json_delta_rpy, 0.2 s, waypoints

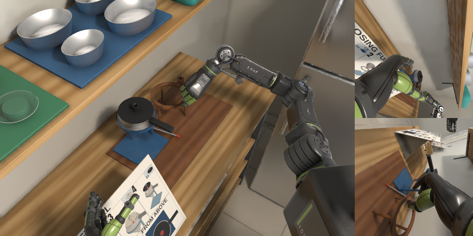R 302 -613 188, 42 -28 -86, 57 82 1, 22, tips 15 21 124, 15 73 125, 6 44 74, -10 40 66, -22 39 60. L 559 -137 384, -35 -93 11, -83 36 43, 96, tips 15 12 123, 21 -106 124, 4 -106 125, -13 -107 122, -28 -104 102. Base. Camera 482 218 1060, -11 -65 -76, -99 14 3

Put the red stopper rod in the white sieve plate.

{"right": {"position": {"x": 1.6, "y": 0.7, "z": -6.3}, "rotation": {"roll": -0.3, "pitch": -0.5, "yaw": 0.3}, "grip": 0.22, "thumb": {"thumb_x": -0.1, "thumb_y": 1.1, "thumb_z": 0.0}, "index": {"index_x": -0.1, "index_y": -0.6, "index_z": -0.1}, "middle": {"middle_x": 0.0, "middle_y": 0.0, "middle_z": 0.1}, "ring": {"ring_x": -0.1, "ring_y": 0.0, "ring_z": -0.5}, "little": {"little_x": 0.3, "little_y": 0.0, "little_z": 0.1}}, "left": {"position": {"x": 1.6, "y": -2.0, "z": -0.9}, "thumb": {"thumb_x": 0.0, "thumb_y": -0.1, "thumb_z": 0.0}}, "base": {"forward": 0.1, "left": -0.1, "turn_left": 0.0}}
